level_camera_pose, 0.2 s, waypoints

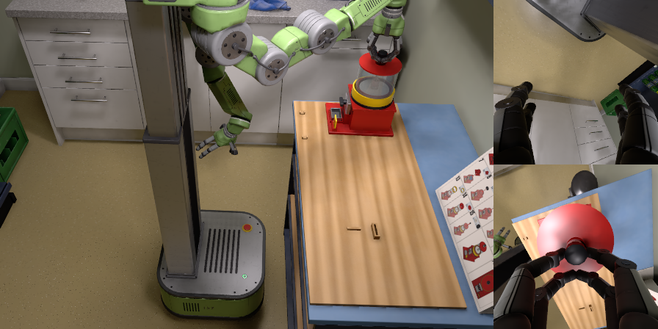R 448 798 1319, 2 100 1, 95 -2 -31, 24, tips 18 -20 147, 18 21 146, -18 6 141, -18 -6 141. L -116 1328 1447, -43 87 26, -82 -25 -51, 126, tips 18 74 147, 18 -74 147, -18 -74 147, -18 74 147. Base. Camera 1939, 1 70 71, 100 -1 0
R612699580502600501595498469024t500500500i500500500m500500500r500500500 L471832612457587526418475449126t500500500i500500500m500500500r500500500 B500500500

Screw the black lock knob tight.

R610699581503600500576497435009t500519493i500475490m500491497r500509497
